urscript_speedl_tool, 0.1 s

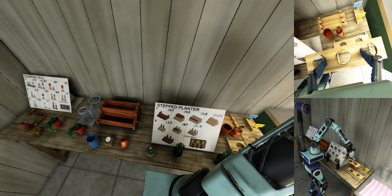R 625 532 212, 5 94 33, 99 0 -14, 115. Base. Camera 759, 0 71 71, 100 0 0

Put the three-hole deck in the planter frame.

speedl(in_tool([0.126, -0.190, -0.021, 0.00, 0.00, 0.00]), a=5)
rq_move(60)
set_base([0.000, 0.000, 0.00])
